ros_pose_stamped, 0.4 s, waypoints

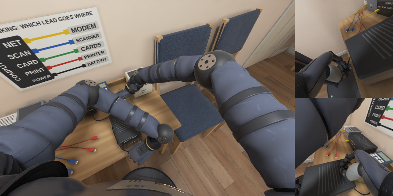R 393 197 133, -53 -1 -85, -4 100 2, 4, tips 16 41 121, 23 58 124, 7 61 120, -10 40 61, -21 39 56. L 253 84 41, 12 11 -99, 69 -72 0, 7, tips 15 -36 124, 23 -58 125, 7 -58 124, -10 -43 56, -22 -42 51. Base. Head 9 54. Camera 119 11 685, 58 9 -81, 15 -99 0
right_pose: {position: {x: 0.3928, y: 0.1972, z: 0.1334}, orientation: {x: 0.024, y: -0.961, z: -0.002, w: 0.276}}
right_gripper: {position: 0.0037}
right_thumb: {thumb_x: 0.0159, thumb_y: 0.0409, thumb_z: 0.1213}
right_index: {index_x: 0.0226, index_y: 0.0584, index_z: 0.1239}
right_middle: {middle_x: 0.0071, middle_y: 0.0608, middle_z: 0.1201}
right_ring: {ring_x: -0.0096, ring_y: 0.0403, ring_z: 0.0611}
right_little: {little_x: -0.0207, little_y: 0.0395, little_z: 0.0556}
left_pose: {position: {x: 0.2526, y: 0.0835, z: 0.0410}, orientation: {x: -0.925, y: -0.371, z: -0.077, w: 0.030}}
left_gripper: {position: 0.0074}
left_thumb: {thumb_x: 0.0153, thumb_y: -0.0357, thumb_z: 0.1243}
left_index: {index_x: 0.0230, index_y: -0.0579, index_z: 0.1252}
left_middle: {middle_x: 0.0071, middle_y: -0.0584, middle_z: 0.1242}
left_ring: {ring_x: -0.0105, ring_y: -0.0427, ring_z: 0.0560}
left_little: {little_x: -0.0219, little_y: -0.0420, little_z: 0.0509}
base: {forward: 0.0000, left: 0.0000, turn_left: 0.000}
head: {pan: 0.150, tilt: 0.950}

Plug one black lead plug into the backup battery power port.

right_pose: {position: {x: 0.3942, y: 0.1921, z: 0.1218}, orientation: {x: 0.022, y: -0.961, z: 0.008, w: 0.275}}
right_gripper: {position: 0.0226}
right_thumb: {thumb_x: 0.0147, thumb_y: 0.0281, thumb_z: 0.1248}
right_index: {index_x: 0.0236, index_y: 0.0645, index_z: 0.1248}
right_middle: {middle_x: 0.0062, middle_y: 0.0664, middle_z: 0.1278}
right_ring: {ring_x: -0.0096, ring_y: 0.0396, ring_z: 0.0650}
right_little: {little_x: -0.0208, little_y: 0.0387, little_z: 0.0591}
left_pose: {position: {x: 0.2555, y: 0.0833, z: 0.0408}, orientation: {x: -0.925, y: -0.371, z: -0.076, w: 0.031}}
left_gripper: {position: 0.0000}
left_thumb: {thumb_x: 0.0193, thumb_y: -0.0590, thumb_z: 0.1151}
left_index: {index_x: 0.0211, index_y: -0.0454, index_z: 0.1200}
left_middle: {middle_x: 0.0054, middle_y: -0.0479, middle_z: 0.1197}
left_ring: {ring_x: -0.0107, ring_y: -0.0430, ring_z: 0.0558}
left_little: {little_x: -0.0214, little_y: -0.0413, little_z: 0.0510}
base: {forward: 0.0001, left: 0.0000, turn_left: -0.001}
head: {pan: 0.148, tilt: 0.950}
